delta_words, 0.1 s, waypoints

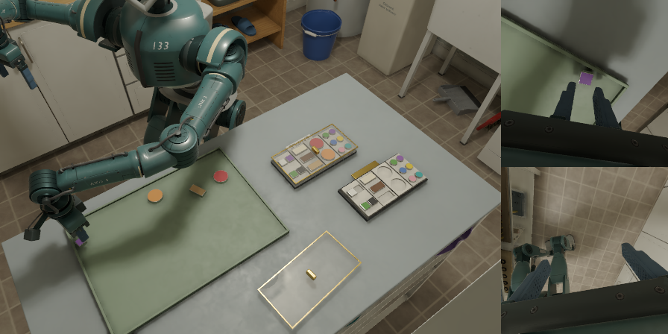R -710 789 943, 0 100 0, -88 0 47, 110. L -441 905 480, 0 100 0, -76 0 64, 28. Base. Camera 958, 0 79 61, 100 0 0

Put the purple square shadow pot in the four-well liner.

R up 1 L left 2 down 4 near 3 tipaway 0 B500500500
